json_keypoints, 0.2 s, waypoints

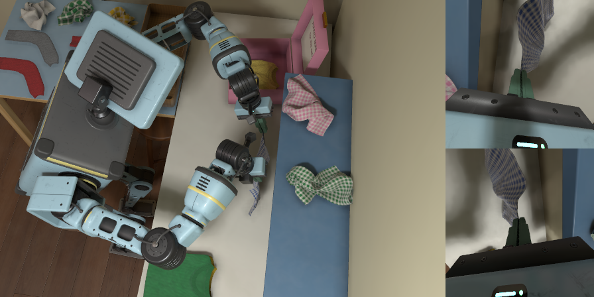R 600 -73 1052, 38 11 -92, 93 0 38, 2. L 599 100 1055, 37 -20 -91, -92 1 -38, 1. Base. Camera 578 -639 2399, -7 43 -90, 99 13 -1
{"right": {"points": [554.7, -85.7, 1162.8, 589.7, -73.0, 1048.2, 609.7, -73.0, 1056.4]}, "left": {"points": [554.2, 124.2, 1164.1, 589.1, 100.0, 1051.3, 608.9, 99.8, 1059.5]}, "base": [0.0, 0.0, 0.000]}

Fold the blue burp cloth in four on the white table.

{"right": {"points": [554.5, -85.7, 1162.9, 590.0, -73.0, 1048.5, 609.3, -73.0, 1056.3]}, "left": {"points": [554.1, 124.3, 1164.0, 589.7, 100.1, 1051.5, 608.2, 99.9, 1059.2]}, "base": [-0.1, 0.0, 0.000]}
